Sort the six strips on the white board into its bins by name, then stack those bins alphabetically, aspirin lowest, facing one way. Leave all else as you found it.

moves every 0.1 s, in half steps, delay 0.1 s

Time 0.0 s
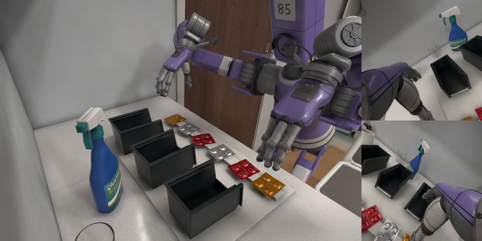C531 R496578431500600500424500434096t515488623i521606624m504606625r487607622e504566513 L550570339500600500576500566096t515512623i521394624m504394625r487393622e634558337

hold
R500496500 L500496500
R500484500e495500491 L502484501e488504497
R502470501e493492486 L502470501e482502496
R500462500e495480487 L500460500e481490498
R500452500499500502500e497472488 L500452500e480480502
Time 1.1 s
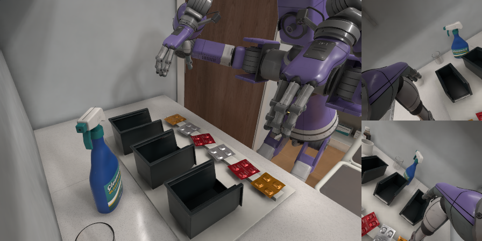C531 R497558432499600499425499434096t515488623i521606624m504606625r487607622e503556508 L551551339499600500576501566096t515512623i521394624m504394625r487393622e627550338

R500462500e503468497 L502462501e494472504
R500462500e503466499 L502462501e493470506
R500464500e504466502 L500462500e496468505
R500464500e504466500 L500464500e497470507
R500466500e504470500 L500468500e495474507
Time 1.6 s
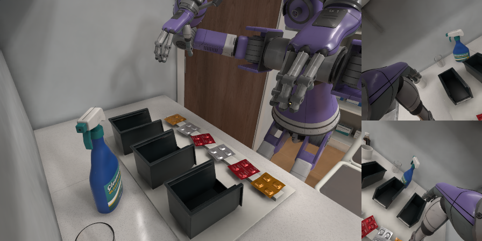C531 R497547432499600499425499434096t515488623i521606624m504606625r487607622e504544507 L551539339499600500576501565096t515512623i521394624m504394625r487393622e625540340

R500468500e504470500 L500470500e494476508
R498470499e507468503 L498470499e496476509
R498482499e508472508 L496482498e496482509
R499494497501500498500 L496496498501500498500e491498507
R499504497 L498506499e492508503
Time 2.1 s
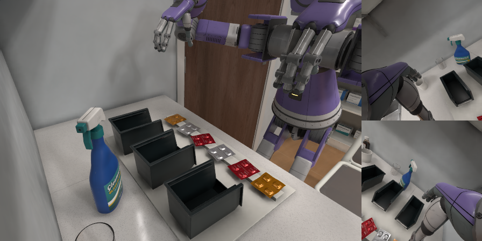C531 R496540432499600499424499434096t515488623i521606624m504606625r487607622e505537507 L551533339499600500576501565096t515512623i521394624m504394625r487393622e624535342

Le493504501
hold
hold
L500496500
B500502500
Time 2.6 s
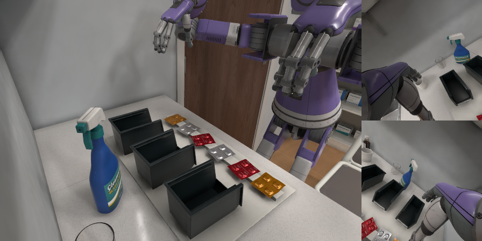C531 R496541431500600500424500434096t515488623i521606624m504606625r487607622e505537507 L551534339500600500576500565096t515512623i521394624m504394625r487393622e623536342

B501508500
B502516500
B502524500
L505500493 B502529500
B503531500
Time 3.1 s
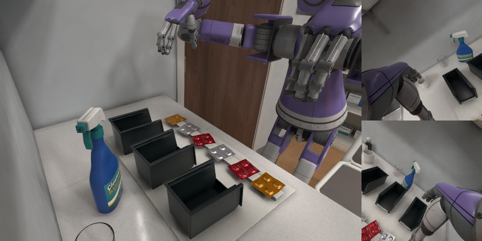C531 R501541425500600500424500434096t515488623i521606624m504606625r487607622e509537502 L555534332500600500576500565096t515512623i521394624m504394625r487393622e626536337

B503531500
R497500501 B503529500
B503525500
B502518500
B501511500
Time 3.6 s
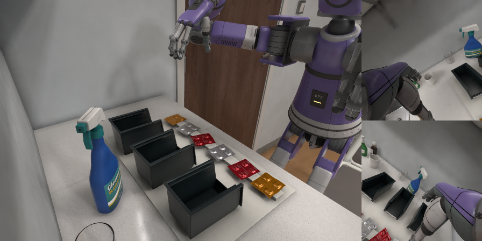C531 R510541412500600500424500434096t515488623i521606624m504606625r487607622e518537489 L564534319500600500576500565096t515512623i521394624m504394625r487393622e636536324

hold
hold
hold
hold
hold
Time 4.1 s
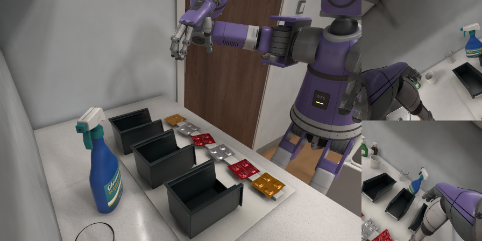C531 R510541411500600500424500434096t515488623i521606624m504606625r487607622e520537487 L565534319500600500576500565096t515512623i521394624m504394625r487393622e637536322

hold
hold
R499528508t500501501i500499501m500498500r500498500
R497556516t500505501i500495501m500495500r500495500 L500500500
R497580523t500504501i500495501
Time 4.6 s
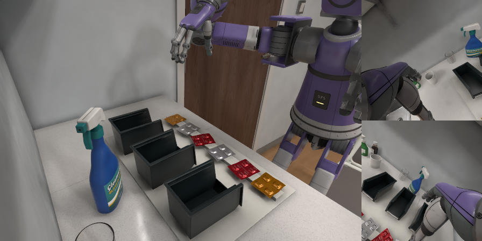C531 R510545412500600500424500434096t515489623i521605625m504605625r487605622e520538489 L565534318500600500576500565096t515512623i521394624m504394625r487393622e637536322

R497596527t500505501i500495501m500495500r500495500
R498602530500498500500t500505501m500499500
R498604530t500512502i500494501m500498500
R496604529t500503500i500499500
R496604529t500507501i500496501m500497500
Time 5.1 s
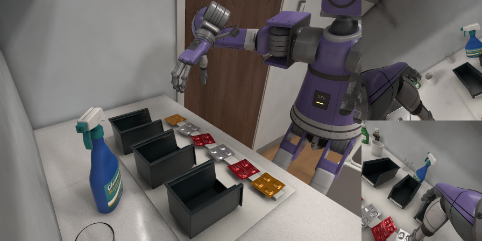C531 R510571419500600500425500434084t515499625i521597626m504600625r488600622e526547506 L565534318500600500576500565096t515512623i521394624m504394625r487393622e637536322

R496602529t500495499i500502499m500499500
R497600527500498500500t500495499
R498594525i500503499
R499582523
R498564519
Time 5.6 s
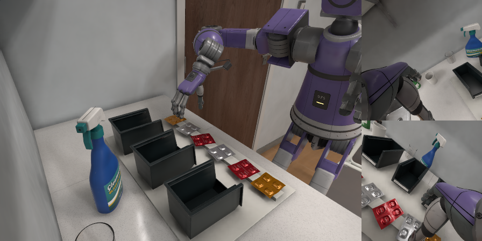C531 R509598427500600500426500433088t515496624i521598625m504599625r488600622e535549518 L565534318500600500576500565096t515512623i521394624m504394625r487393622e637536322

R498548514
R499530508
R498516504
hold
hold
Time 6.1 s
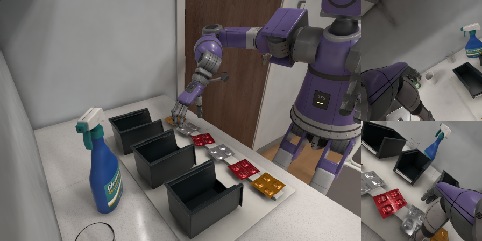C531 R508608430500600500426500433089t515495624i521599625m504599625r488600622e537549520 L565534318500600500576500565096t515512623i521394624m504394625r487393622e637536322

hold
hold
R500524500500498500500
R500548500t500503500i500497500m500497500r500497500
R500548500t500506500i500495500m500495500r500492500
R500536500i500495500m500495500r500495500
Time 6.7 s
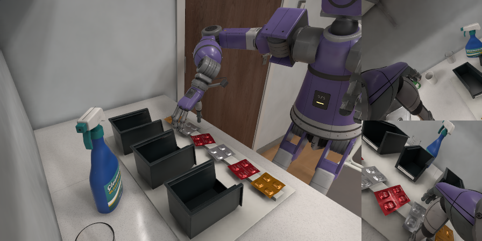C531 R508614429500600500426500432085t515497624i521597625m504597625r488598622e536550520 L565534318500600500576500565096t515512623i521394624m504394625r487393622e637536322

R500520500t500505500i500495500m500495500r500495500
Rt500505500i500495500m500495500r500496500
Rt500502500i500499500m500499500
Rt500505500i500497500m500499500r500495500
Rr500499500
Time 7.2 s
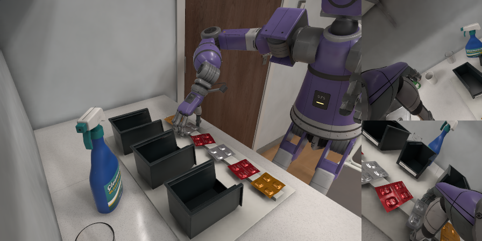C531 R508618429500600500426500432074t515503624i521591625m504591625r488591622e536552519 L565534318500600500576500565096t515512623i521394624m504394625r487393622e637536322

Rt500506500m500499500
R500496500m500499500r500499500
R502478494r500499500
R505458485i500497500
R510448463
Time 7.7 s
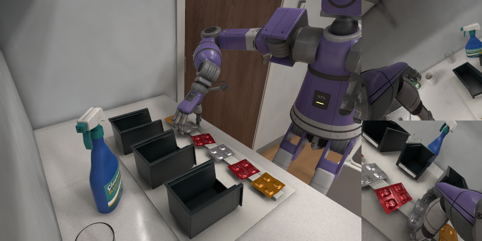C531 R509615429500600500426500433071t516504624i521591625m504591625r487591622e536552519 L565534318500600500576500565096t515512623i521394624m504394625r487393622e637536322

R515450441500502500500e467518451
R518448423500504500500
R520446413500506500500t499504501
R523446412t499503501i500498501
R523446412500504500500
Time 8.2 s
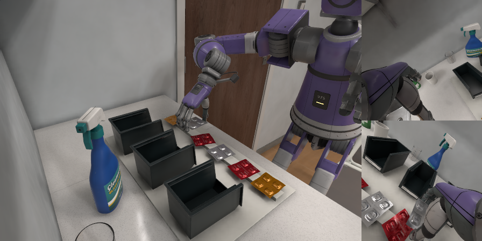C531 R513601411500600500424500435072t515504624i521590625m504591625r487591622e527557505 L565534318500600500576500565096t515512623i521394624m504394625r487393622e637536322

R524444410500504500500t500505500
R523450412500506500500
R520464419i500497500
R519474426500504500500m500499500
R515488441
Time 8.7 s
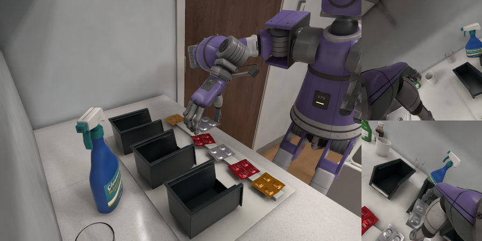C531 R519588388500600500422500438071t515504624i521590626m504591625r487591622e519559476 L565534318500600500576500565096t515512623i521394624m504394625r487393622e637536322

R513494451499502502500
R513500451
R516502439498502499500
R520506419498504499500
R524510406499506502500
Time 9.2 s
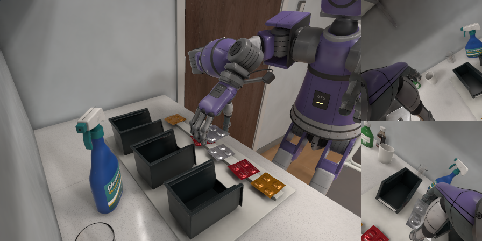C531 R523587372500600500420500440071t515504624i521590625m504590625r487591622e520559458 L565533319500600500576500565096t515512623i521394624m504394625r487393622e637536322

R525510408
R521508422500504500500
R515506441
R510506456
R507504475497502501500
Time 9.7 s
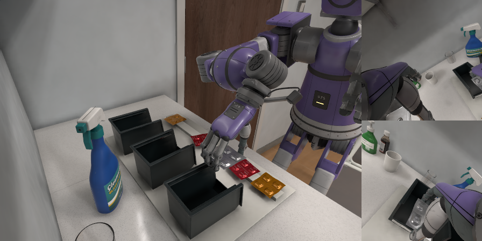C531 R529590351500600501418501443071t515504624i521590625m504590625r487591622e527559436 L565534318500600500576500565096t515512623i521394624m504394625r487393622e637536322

R504502486
R501500494
hold
R500500500
hold
R498504499
R492520494
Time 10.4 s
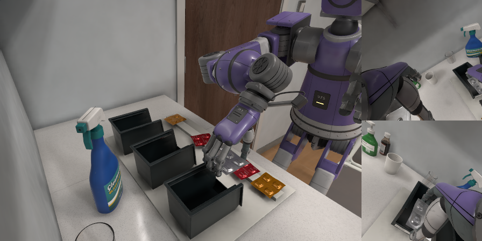C531 R530590348500600499417499444071t515504624i521590625m504590625r487591622e528558433 L565534318500600500576500565096t515512623i521394624m504394625r487393622e637536322

R482540490
R475558483
R468568479500500500500
R468572479
R469570480
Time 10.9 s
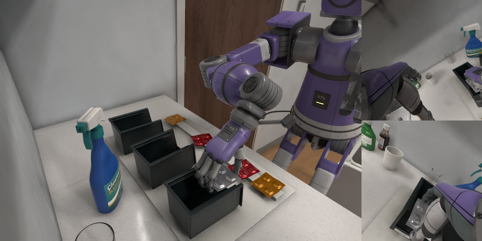C531 R524602344500600500417500444071t515504624i521590625m504590625r487591622e530563432 L565534318500600500576500565096t515512623i521394624m504394625r487393622e637536322

R473558482
R478546486t501503500i500498500
R485534489t500501500i500499500r500499500
R492522494t500499500i500501500m500501500r500501500
R494510498i500502500m500502500r500502500
